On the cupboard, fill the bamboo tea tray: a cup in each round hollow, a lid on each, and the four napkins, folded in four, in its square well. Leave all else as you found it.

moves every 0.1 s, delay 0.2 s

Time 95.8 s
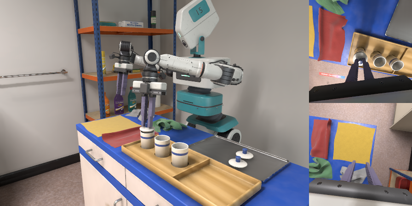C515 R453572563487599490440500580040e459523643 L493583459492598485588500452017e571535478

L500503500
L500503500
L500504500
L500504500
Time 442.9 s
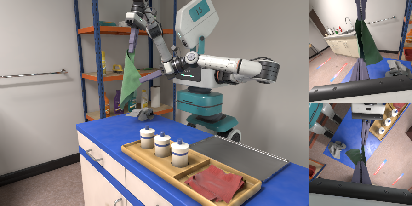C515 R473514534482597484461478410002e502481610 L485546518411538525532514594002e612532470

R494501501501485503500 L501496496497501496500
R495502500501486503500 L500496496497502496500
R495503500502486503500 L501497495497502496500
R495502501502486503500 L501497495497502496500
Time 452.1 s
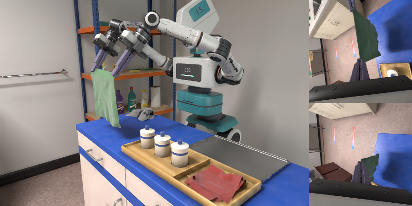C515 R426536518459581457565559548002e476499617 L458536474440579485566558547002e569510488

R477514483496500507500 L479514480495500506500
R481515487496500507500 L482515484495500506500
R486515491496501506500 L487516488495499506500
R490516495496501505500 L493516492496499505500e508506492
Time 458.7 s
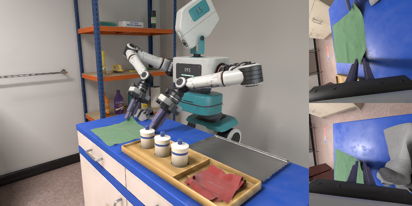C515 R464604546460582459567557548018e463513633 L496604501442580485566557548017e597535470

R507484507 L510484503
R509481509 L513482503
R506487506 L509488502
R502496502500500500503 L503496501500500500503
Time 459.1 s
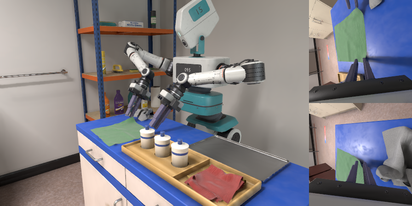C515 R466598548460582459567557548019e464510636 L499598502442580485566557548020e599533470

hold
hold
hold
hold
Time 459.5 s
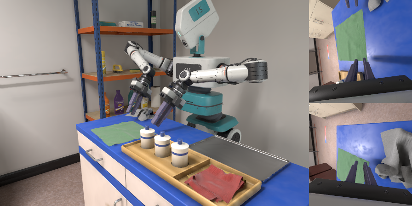C515 R467596549460582459566557548022e465508638 L501597502442580485566557548020e601532470

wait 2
R498493498503500496503 L496493501502500496500
R497486495506500491505 L492486502505500491505
R497484493506500488500e505492501 L489483502507500489500
R496487492506499488500 L488485501508500489507
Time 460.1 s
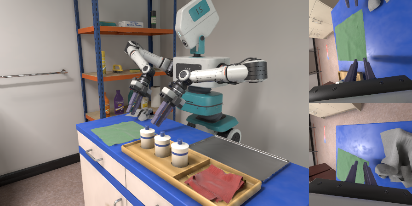C515 R467595549461583460568555549022e465508638 L500596502444582486568555549023e600531470

R494489491506499489500 L487488499507500490500
R492493491506499489505 L487492498507500490508
R490496490506499490500 L487496496507500490500e478494507
R488498490506500491500 L485498494506500491503
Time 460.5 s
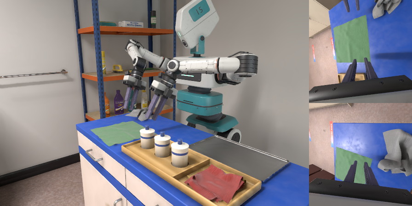C515 R465589545477592468576537554027e466506638 L495589502458591495575538554030e591525473

R485499488506500492500 L483499491506500492500
R483499486506500492505 L481500489506500492500
R481500484506500492500 L479499486506500492500
R479499483505500492500 L477499484505500493505
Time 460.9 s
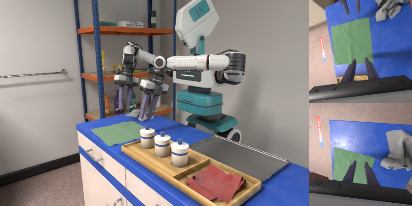C515 R459588541491597477579521557032e465511630 L489588500472596505580521557035e580524476

R477500483505500493500 L477500483505500493500
R476500482505501494500 L478500483505499493500
R484500488503501496500 L485500488503499496500
R493499495501500499503 L494500494
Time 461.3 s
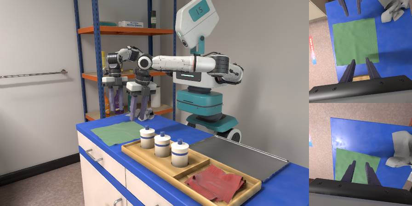C515 R451587534504599486581505559037e466518616 L479587494484598514582505558040e565527483

hold
hold
hold
hold
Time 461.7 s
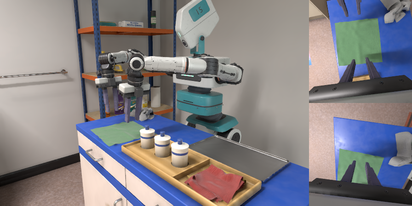C515 R447587530508599489581500559037e468521608 L475587491488598517581500558040e558528488

hold
hold
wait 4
R501509500500501500500 L499508499500501499500
R503518500500502500500 L499517499
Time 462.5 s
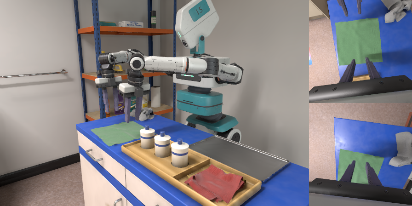C515 R446587530508599489581500559040e468521608 L475587491487598516581501558040e558528488

R503522499500502499500 L499522499500502500500
R502520499 L499521499
R502520499500502500500 L499520499500501500500
R502521500 L499520499500502499500
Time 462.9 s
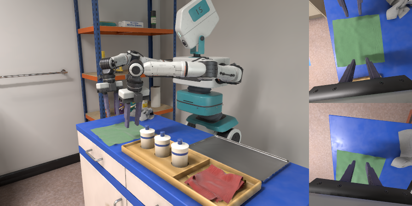C515 R447595530508599489582500557040e467524608 L475594490488598517582500557040e557531488

R502520499499502500500 L499520499
R502519499 L499519499501501500500
R502512500500501500500 L499511499
hold
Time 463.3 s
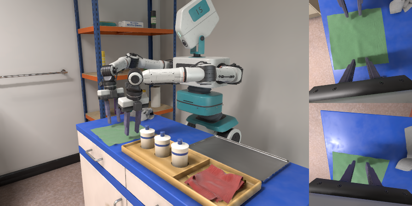C515 R448604530508599488584500554040e466527609 L474603490489598517584499555040e556536488

hold
L500500500
L500501500
R500503499 L500503500
R501507499 L500504501
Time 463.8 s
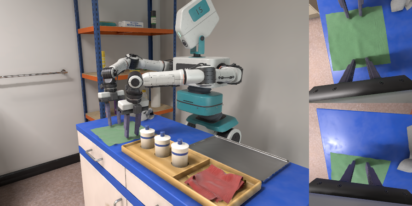C515 R449606530508599488584500554040e466529609 L474605490489598518584499555040e556537488

R501508499 L500504501
R500507499 L500503501
R500506500500500500497 L500503500
L499503500
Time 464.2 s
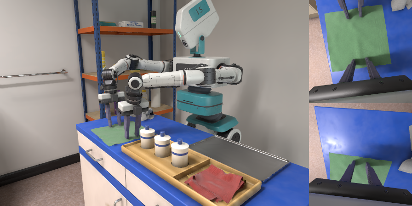C515 R449607529508599488584500554040e466530609 L474607490489598518584499555040e556538488

R500505500 L499503500
R500504500500500500509 L499503500
hold
hold
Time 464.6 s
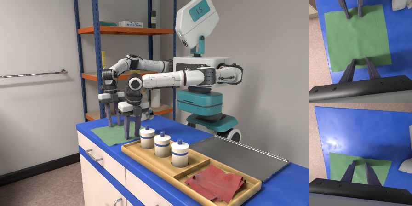C515 R449607529507599488584500554037e466530608 L474607490489598518584500555040e556539488

L500504500
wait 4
R500504500500500500490 L500504500500501500490
R500504500500500500490 L500504500500501500490
R500504500500500500490 L500504500500500499490
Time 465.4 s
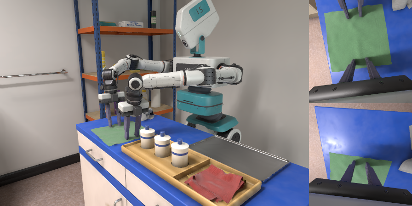C515 R449607529507599488584500554039e466530608 L474607490489598518584500555040e556539488

R500504500500500499490
R499504500500500499496 L500503500
L500503500500500500495
L500504500
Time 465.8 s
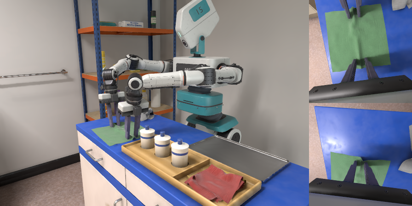C515 R449607529508599488584500554028e466530608 L474607490489598517584500554030e556539488

hold
R500504500
hold
R500504500500500500490 L500504500500500500490
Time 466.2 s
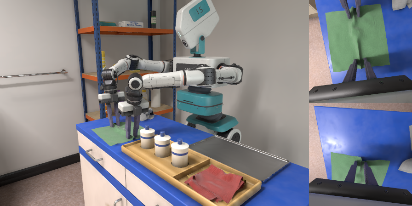C515 R449607529508599488584500554025e466530608 L474607490489598517584500554025e556538488

R500504500500500500490 L500504500500500500490
R500504500500500500490 L500504500500500499497
hold
R499504500500500500496
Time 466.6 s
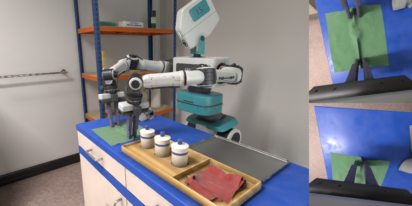C515 R449607529508599488584500554025e466530609 L474607490489598517584500554015e556538488

hold
hold
L500503500
R500504500501500500494 L500503500501500500494
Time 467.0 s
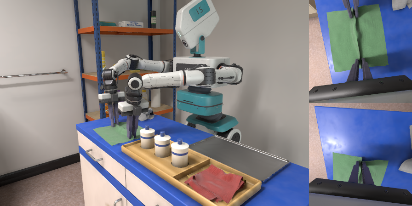C515 R449607529507599488584500554012e466530609 L474607490489598517584500554012e556538488

R500504501501500500494 L500504500501500500494
R500504501500500499495 L500504500500500500494
L500503500
hold
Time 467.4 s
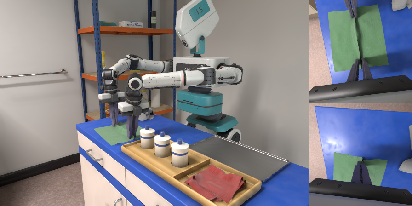C515 R449607529507599488584500554003e466530608 L474607490489598518584500554012e556539488

L500503500500500499495
hold
R500505500 L500504500
hold
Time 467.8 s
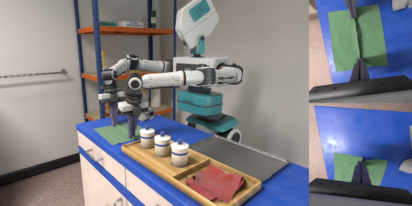C515 R449607529508599488584500554002e466530609 L474607490489598517584500554002e556538488

R500504500
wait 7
R499498500500500501500 L500498499500500501500
R499491500499500502500 L500491498500500502500
R498485500499500502500 L500485498499500502500
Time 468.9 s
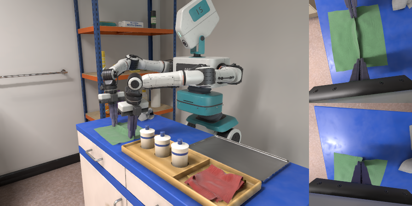C515 R449607529508599488584500554002e466530608 L474607490489598517584500554002e555538489

R498483500499500502500 L499483499499500502500
R497484499499500502500 L498484499499500502500
R497484499499499502500 L498484498499500503500
R497483499498500504500 L497483497498500504500
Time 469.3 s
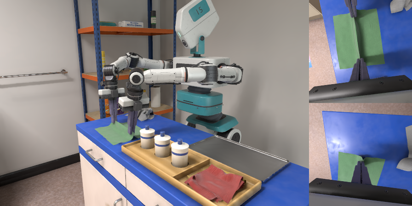C515 R448601529505599486584504554002e466527610 L474601490486598516584503554002e558536487

R496482498496500506500 L497483497497500505500
R495482498496500507500 L496482497496500506500
R494481497496500506500 L495481496495500507500
R493481496496500506500 L494481495495500507500
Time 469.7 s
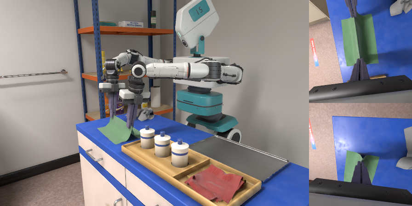C515 R447594528498598482583512554002e466522613 L472594489480597512584511554002e560532485

R492480495496500507500 L493481494496500507500
R492480495496500507500 L492480494496500506500
R492480495496500507500 L491479494496500506500
R491479494495500506500 L491478494495500507500
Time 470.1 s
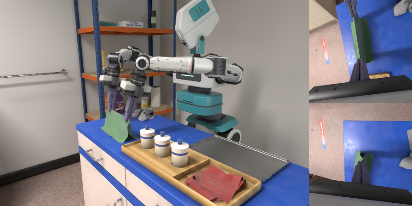C515 R444586527489597477582522553002e466517616 L470586487471595507582522553002e565528483

R491480494496500506500 L491479494496500507500
R494487496498500504500 L494488496498500504500
L498497498499500501500
L500500500
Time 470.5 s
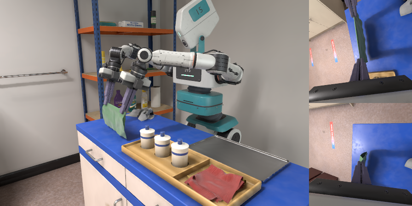C515 R440576524480593471579533551002e467513618 L466576484461592500579534551002e567524483

hold
hold
hold
hold
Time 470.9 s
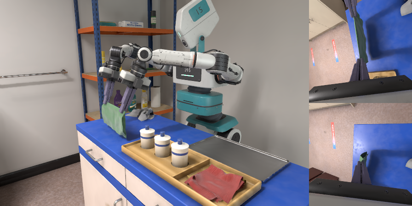C515 R440576524479593471579534551002e467512618 L465576484460592500579534551002e567524483

hold
hold
hold
hold
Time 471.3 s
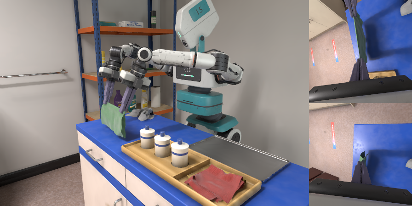C515 R440576524479593471579534551002e467512618 L466576484460592500579534551002e567524483

hold
hold
hold
hold
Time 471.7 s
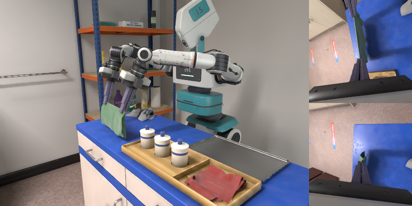C515 R440576524479593471579534551002e467512618 L466576484461592500579534551002e567524483

hold
hold
hold
hold
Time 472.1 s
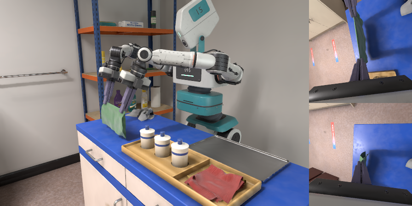C515 R440576524479593471579534551002e467512618 L466576484461592500579534551002e567524483

R502503501499500501500 L502503501499500501500
R504506503498500502500e499495508 L503507502498500502500
R505507504497500503500 L504508503498500503500
R505507503498500503500 L505508503498500503500
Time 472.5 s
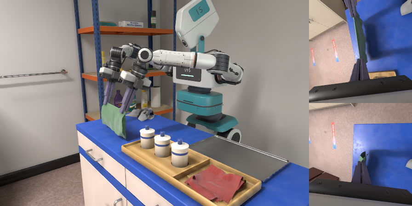C515 R440577524478593470579535551002e467512618 L466577484460592499579535551002e567524483

R505509503498500502500 L505508504498500502500
R506509503498500502500 L506509504498500502500
R506509505498500502500 L506509504498500503500
R507509505498500503500 L507509504499500503500
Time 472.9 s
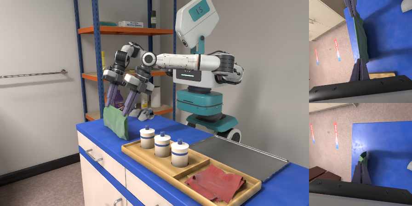C515 R443581526474591467577540550002e467511622 L468580486456590496577540550002e572525480

R508510505 L507510505499500502500
R508510505499500502500 L508510505499500502500
R508510505498500502500 L509511505498500502500
R508510506498500503500 L509511506498500503500e510500496
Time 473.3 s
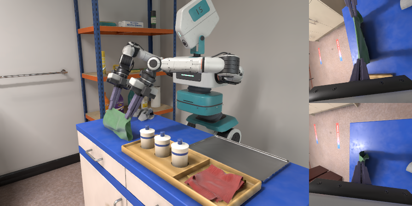C515 R446585528471589464576544549002e466510625 L471585488453588494576544549002e576527477

R508511506499500503500 L508511506
R509511506499500502500 L509510505499500502500
R509511505498500502500 L509510505498500503500
R509510506498500503500 L509510506498500503500
